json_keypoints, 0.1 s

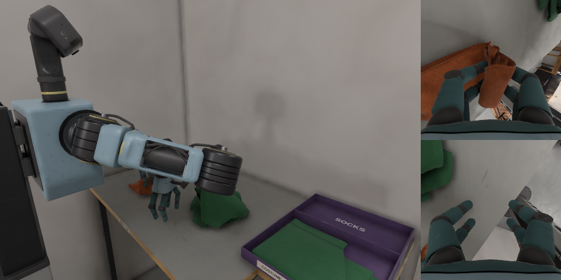R 289 -139 116, 0 1 -100, -91 -42 0, 59, tips 19 -38 131, 19 37 131, -19 37 131, -19 -37 131. L 412 202 54, -18 -57 -80, -25 -76 60, 9, tips 19 15 130, 19 -10 128, -19 -11 129, -19 14 130. Base. Camera -105 -785 574, 66 70 -27, 72 -69 -3
{"right": {"points": [288.5, -139.7, 235.7, 324.4, -122.6, 115.8, 252.9, -155.6, 115.6], "thumb": [18.8, -37.5, 131.0], "index": [18.6, 37.3, 131.2], "middle": [-18.6, 37.4, 131.0], "ring": [-18.6, -37.4, 131.1]}, "left": {"points": [433.7, 270.8, 149.5, 408.5, 191.0, 62.3, 415.6, 212.9, 44.9], "thumb": [18.7, 15.3, 129.6], "index": [18.6, -9.8, 128.1], "middle": [-18.6, -10.8, 128.7], "ring": [-18.6, 14.4, 130.1]}, "base": [0.0, 0.0, 0.000]}

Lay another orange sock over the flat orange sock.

{"right": {"points": [288.3, -139.7, 235.6, 324.4, -122.6, 115.8, 252.5, -155.8, 115.5], "thumb": [18.8, -37.4, 131.1], "index": [18.6, 37.7, 131.2], "middle": [-18.6, 37.5, 131.1], "ring": [-18.6, -37.1, 131.1]}, "left": {"points": [429.4, 290.5, 141.9, 412.6, 205.9, 57.9, 415.5, 220.8, 44.8], "thumb": [18.9, 3.2, 124.5], "index": [18.6, 4.7, 121.6], "middle": [-18.6, 5.3, 121.6], "ring": [-18.6, -5.4, 120.9]}}
